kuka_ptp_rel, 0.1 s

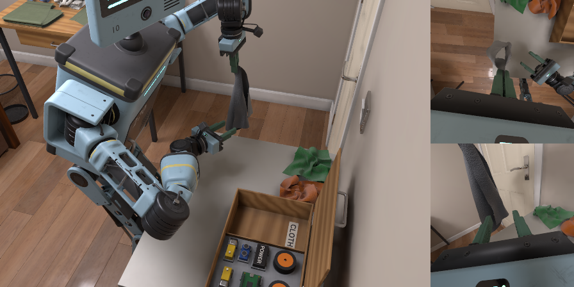R joints 92 29 -112 130 141 48 -80, 368 79 181, 50 86 -9, 87 -50 1, 44. L joints 134 49 -79 127 112 -100 73, 363 189 354, 9 -1 -100, -14 -99 0, 2. Torso joints 438. Base. Camera 643 -932 1096, -22 69 -69, 96 29 -2

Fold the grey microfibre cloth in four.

L: GRIP(0.0)
